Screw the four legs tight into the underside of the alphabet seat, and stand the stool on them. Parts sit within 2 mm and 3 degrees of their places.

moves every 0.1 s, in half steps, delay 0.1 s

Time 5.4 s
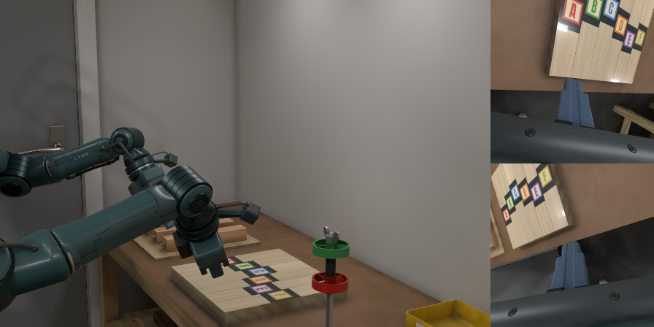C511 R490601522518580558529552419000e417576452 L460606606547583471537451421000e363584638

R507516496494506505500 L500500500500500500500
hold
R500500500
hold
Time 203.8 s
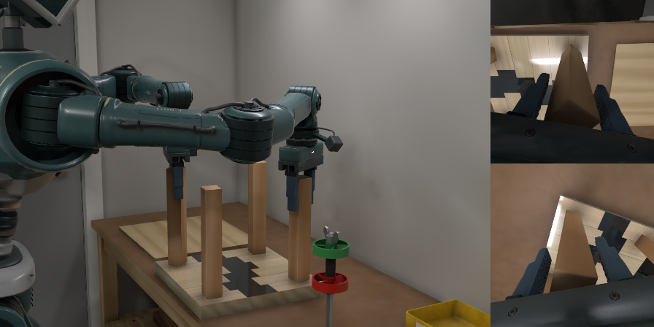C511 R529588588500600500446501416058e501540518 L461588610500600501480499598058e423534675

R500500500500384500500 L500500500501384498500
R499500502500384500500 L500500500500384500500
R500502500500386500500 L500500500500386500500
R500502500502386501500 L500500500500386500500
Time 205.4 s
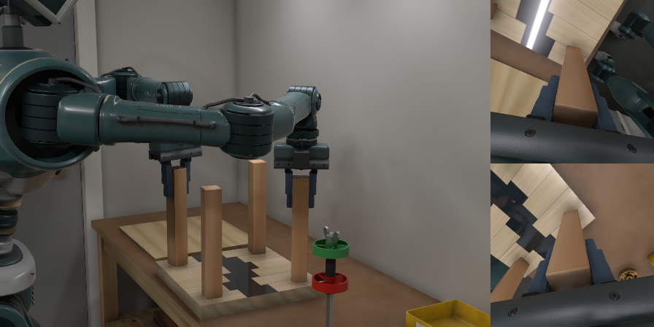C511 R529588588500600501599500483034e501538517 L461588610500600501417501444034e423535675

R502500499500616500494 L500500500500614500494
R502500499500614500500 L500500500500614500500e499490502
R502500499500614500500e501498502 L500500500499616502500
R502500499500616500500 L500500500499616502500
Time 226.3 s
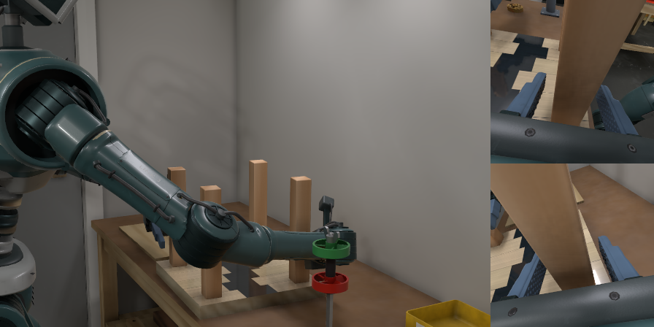C511 R526614595467528590594502534066e485578502 L464614603532529410405503468066e377579679

R498520499 L498520499
R498506499502500501500
R500500500 L502500501500500500500
hold
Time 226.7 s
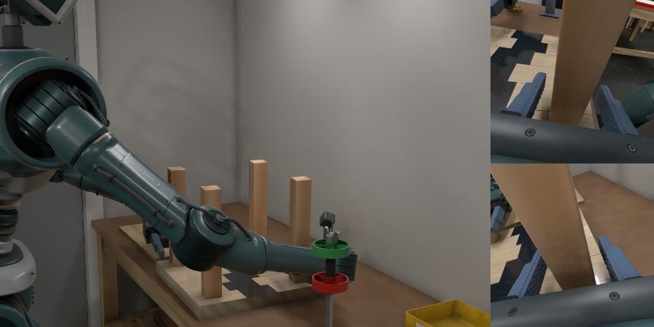C511 R526617595467523591594503534066e484581507 L464618603533525409406504467066e376584675

hold
hold
hold
R505500497501500496486 L503500497499500502486
R508500494502500494460 L506500493499500504460
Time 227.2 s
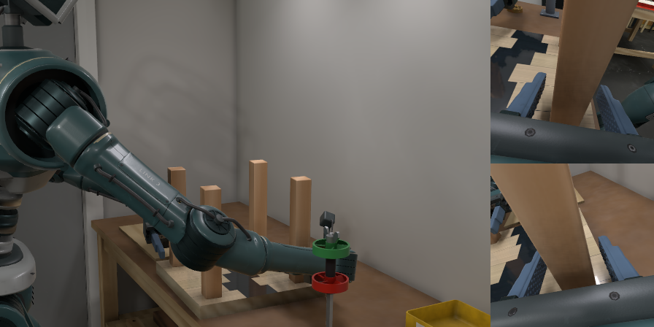C511 R526617595467523591594502534066e484581507 L464618603533525409406504467066e376584675

R506500495501500496460 L506500493499500504460
R503500497500500500460 L502500499499500502460
R500500500500500500460 L500500500500500500460
R500500500500500500464 L500500500500500500465
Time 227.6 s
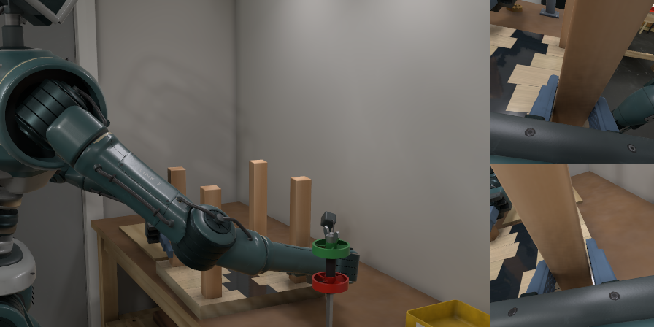C511 R527617594467524591594500534035e484580507 L465618602532525409405502467034e378584675

hold
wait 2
R500498500 L500496500
R500480500 L500478500
R499460502 L502460501
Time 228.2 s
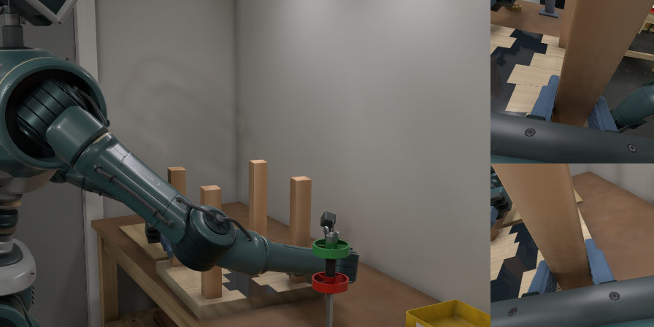C511 R527617594468524592594500533034e484580507 L465618602531525408405501468034e378584675

R499448502 L502448501
R498456501499498502500 L502452501498498499500
R496470499495500509500 L499450502494500507500
R496476499492500514500 L501444502490500512500
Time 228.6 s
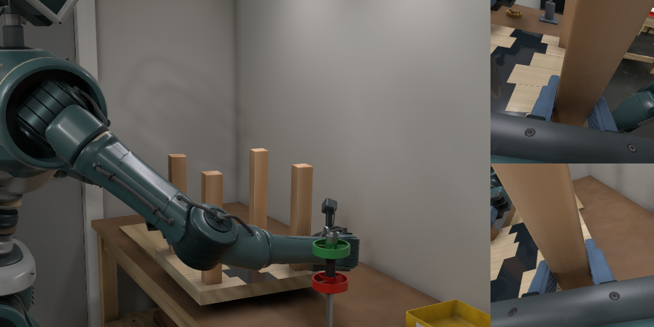C511 R527610594467524591594502533034e484579503 L465610602531525408405499468034e377581678

R494484498489498522500 L501438502488498519500e511474518
R492492498486498527500 L504434501485496525500e511472518
R488498499485498531500 L507430506482496528500e514474517
R485498496482500534500 L508428507481496530500e515476515
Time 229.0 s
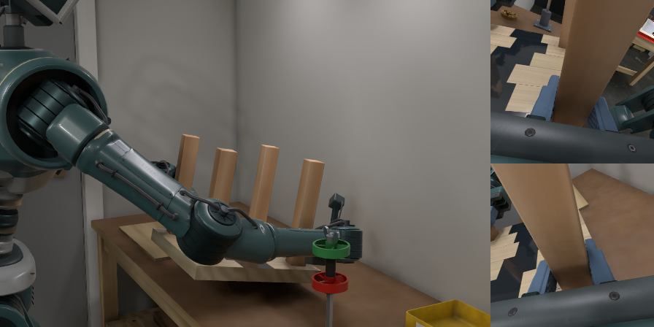C511 R526608594463526589592522532034e486576503 L464598602526522406407479469034e379576681

R481498494482498534500 L512426508480496532500e515476513
R479496494482498534500 L514428508480496532500e516476511
R477496493482498534500 L518430511480494532500e516478509
R473496492482498532500 L519432512480494532500e516480509
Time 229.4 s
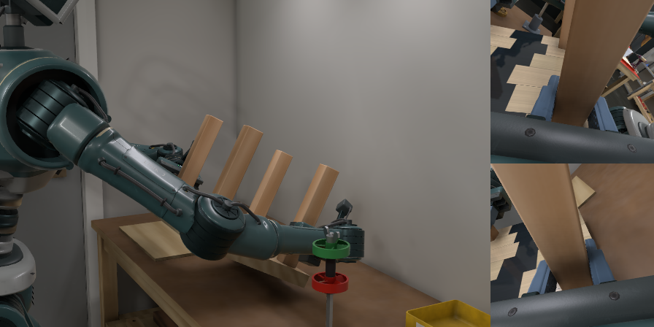C511 R523609593456526586583549527034e487575504 L466585603520516403416452475034e383571684

R471496492482498532500 L523436513481494530500e517482507
R469498491482498532500 L523440515481494530500e517484505
R467500491482498534500 L525448515482494532500e518486503
R466502488482498534500 L527452516482494532500e520486502
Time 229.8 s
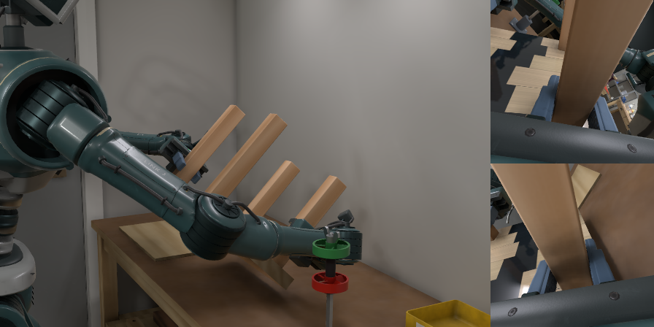C511 R519609591450525583567572519034e487575504 L469573606517508402432429483034e387567685

R464500488482496534500 L529458517482494532500e518488501
R463498489480496532500 L530460519483494530500e516488501
R462498489482496532500 L529464521483494530500e516490501
R460496488482496532500 L532466520482494532500e518488501
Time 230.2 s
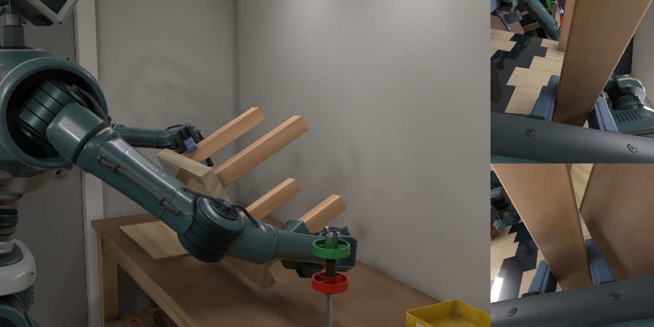C511 R513610589444521580545589509034e487575502 L474565609516499401453412493034e391565685

R458492486482496534500 L532470520482494532500
R458488486482496534500 L531470522482496532500
R458486486482496534500 L531474522482496532500
R460484486482496534500 L534476520483496530500
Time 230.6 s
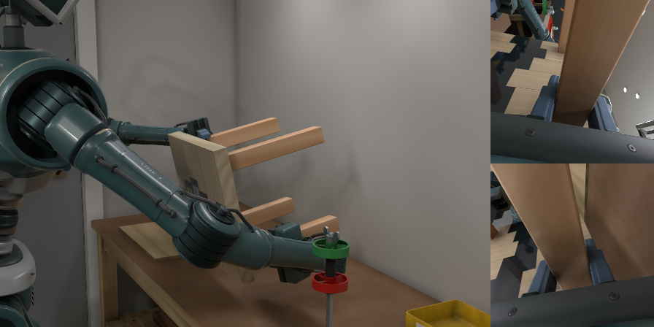C511 R505610586439516577521598496034e485576498 L480560613518491402478403505034e395563685

R460480486482496532500 L533478522483494530500
R458478486484496535500 L533480522482496532500
R458476486484496535500 L531482522482496532500
R460472486484496535500 L531484522482496532500
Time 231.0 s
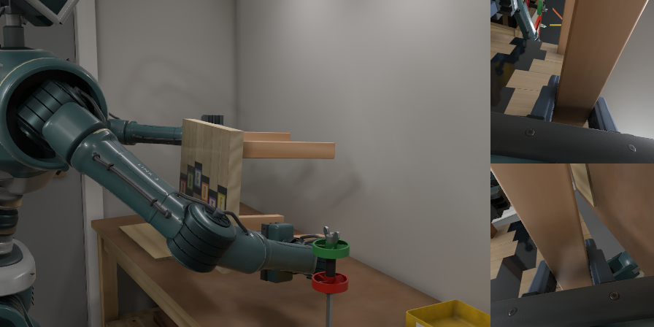C511 R498607584435509576495598483034e484576493 L486557617521484404504402517034e399562684

R463470485482498534500e498486472 L531486522482496532500
R463468485484498535500e497488474 L531490522482496532500
R465466486484498535500e497488474 L529492521483494530500
R466464488484496535500 L529494521483494530500
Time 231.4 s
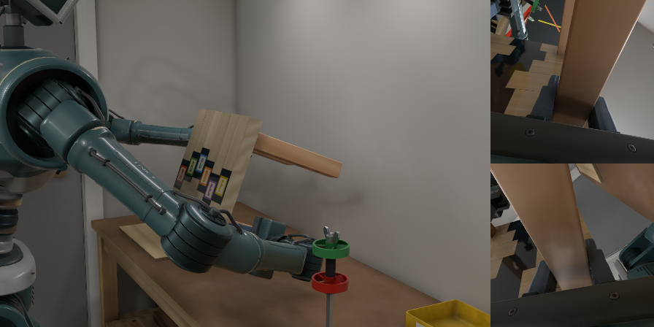C511 R491602581434502575469591471034e482574487 L492555621526478406530409529034e402561682

R468462489484496535500 L527496520482496532500
R468460487484498535500 L527498520480496532500
R470460487482498534500 L524500519480496532500
R472458488482498534500 L524502519481494530500
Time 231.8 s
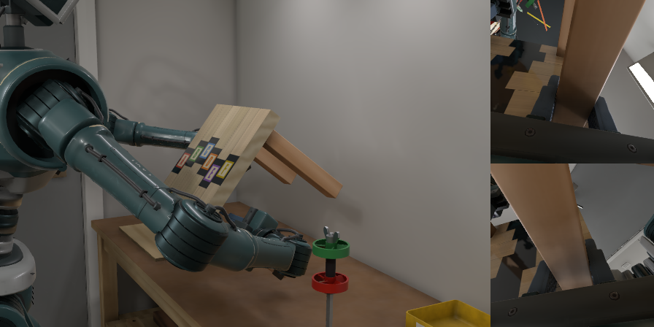C511 R485594579434494575448575460034e481571481 L498556625532474409552424540034e404561682

R474462490484498535500 L522508519483494530500
R476466491484498535500 L522516517482494532500
R477470491484498535500 L520524518480494532500
R480472490482498534500 L518530518480494532500
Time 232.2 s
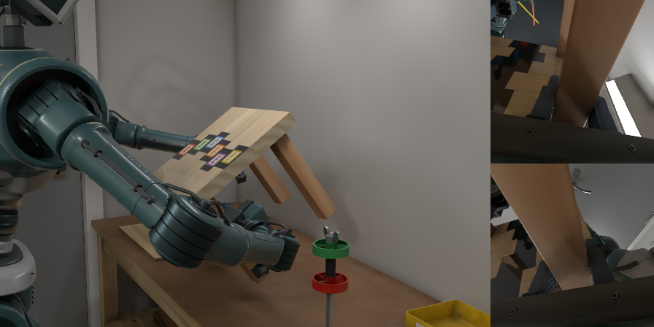C511 R481587578437487576431553452034e480568476 L502561627539473412569446548034e405562681

R481478493484498535500 L516536517480494532500
R483482493484498535500 L515542515482494532500
R485482494484498535500 L514544517482492532500e497510497
R487480494484496535500 L512544516482492532500e497510497
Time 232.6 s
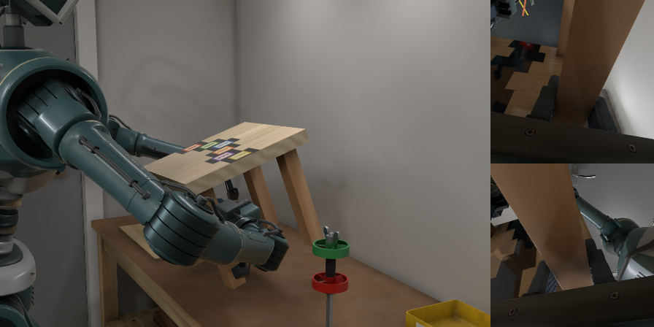C511 R478583577441481579420527447034e478566472 L505570629546473415580472553034e406565679

R489484495485496531500 L508542515483492529500e495512496
R490490497488498526500 L506538514487492523500e493514496
R490498497491498516500 L505530512491492516500e497512497
R493504496495496511500 L505524512493492508500e497510495
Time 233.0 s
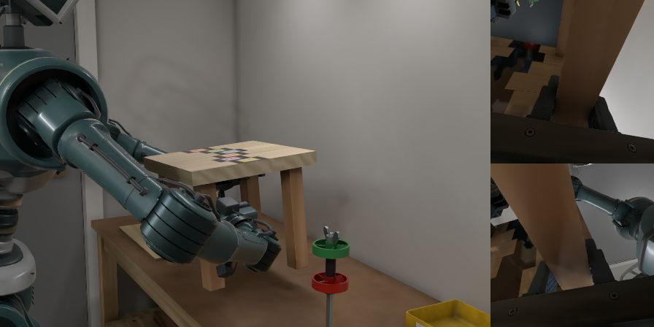C511 R477581578446477581416503445034e478565470 L506580630552475418584495554034e406567678

R493510494 L505520512497492503500
R491514495 L505514512
R491516495 L503512511
R491514495 L503512511
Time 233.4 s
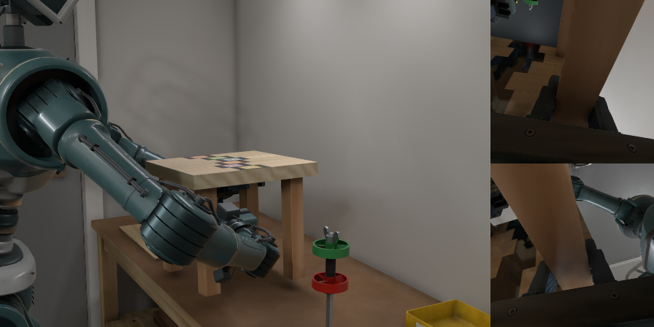C511 R477584578447477581416500445034e477565471 L506585630552475419584499554034e407569676

R492508493
hold
hold
hold
hold
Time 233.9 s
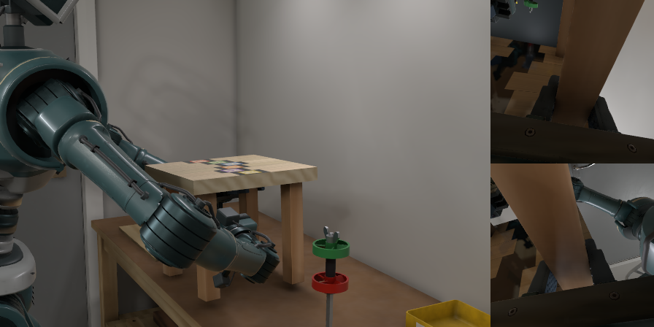C511 R477586578446477581417499445034e477567471 L506587630553475419584499554034e407570675

R493500496504498501500 L505492512504492499500
R493504496508498502500 L505492512508492502500
R493506494510498503500 L505492512508492502500
R493506494508498502500 L505494512508492502500
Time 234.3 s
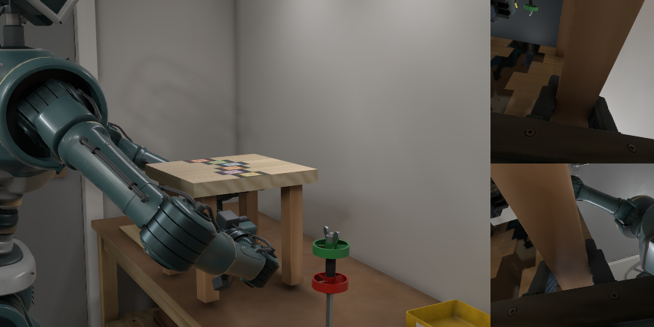C511 R477587578447474581417500445034e477568472 L506587630553478418584499554034e407569676

R493506494508498502500 L505496512506492502500
R493506496 L505498512504492499500
R493508496 L505502512
R493508496 L505504512
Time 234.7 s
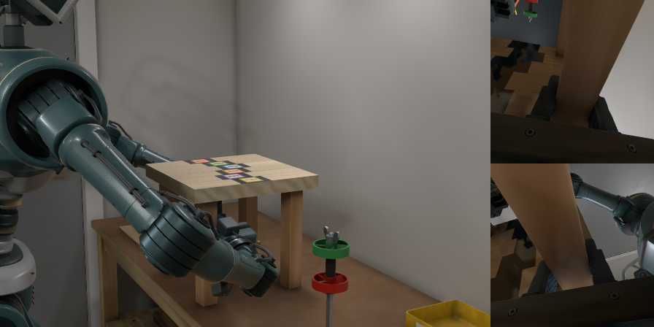C511 R477590578447470580416500445034e477571474 L506588630553482417584499554034e406568677

R492508493 L505506510
R498496499500500500500 L498494499500500500500
hold
hold
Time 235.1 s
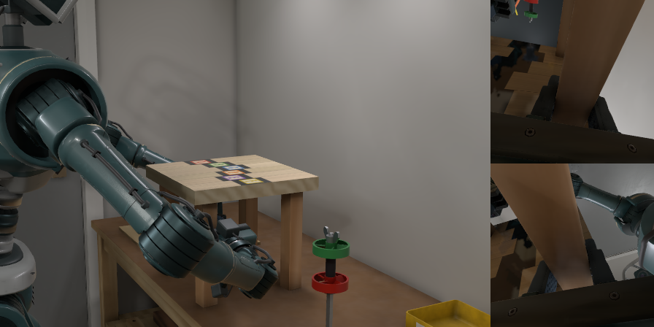C511 R478590578448470580416500445034e476571474 L506589630553482417584499554034e407568676

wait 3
L500496500
R498498501 L500498500
R498500501
hold
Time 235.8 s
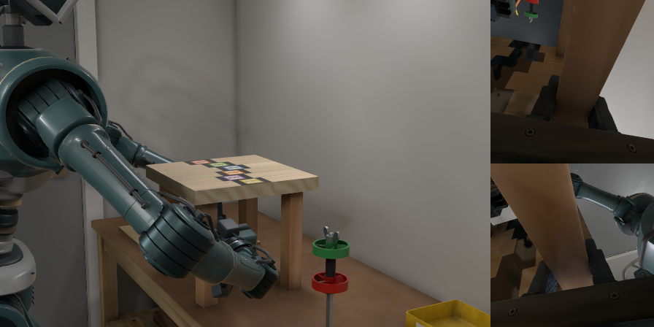C511 R478590578448470580417500445034e477571474 L506589630553482417584499554034e407568676

hold
R498496501 L500496500500500500500
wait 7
R498500499500500500536 L498498499500500500536
hold
hold
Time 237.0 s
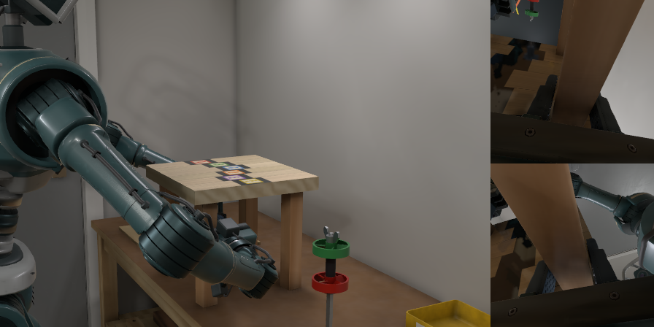C511 R477590578448469579416500445042e476571474 L506588630553481417584499554043e407568676

hold
hold
R500500500
R503500497 L499502504
